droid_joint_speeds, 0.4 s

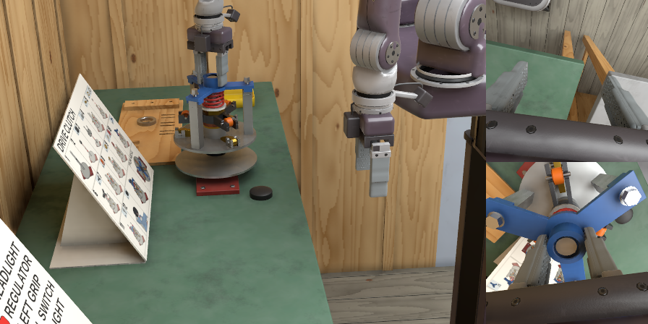R joints 9 29 32 85 0 35 -67, 469 -253 240, -1 0 -100, -85 53 1, 44. L joints 40 10 29 135 -1 7 -39, 230 329 250, 0 0 -100, 0 100 0, 94. Torso joints 837. Base. Camera 537 1544 856, -7 -90 -42, -100 9 -3

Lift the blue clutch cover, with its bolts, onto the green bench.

[0.00, -0.05, -0.02, 0.02, 0.00, 0.04, 0.00, 0.64, 0.00, 0.00, 0.00, 0.00, 0.00, 0.00, -0.01, 0.00, 0.000, 0.000, 0.000, 0.000]
